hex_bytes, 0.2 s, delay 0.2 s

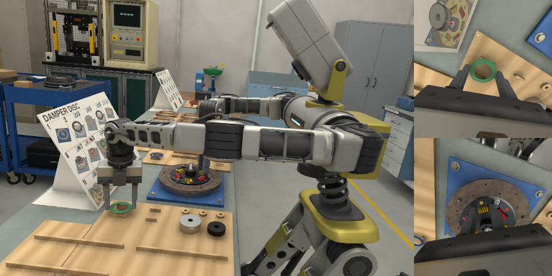R 19 404 927, 0 100 0, 44 0 -90, 29. L -202 429 701, 0 100 0, 98 0 21, 59. Base. Camera 457, 2 30 95, 100 -8 0

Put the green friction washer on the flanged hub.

7685BF7D58027FA6446389639DB75A8008008008C2800800800
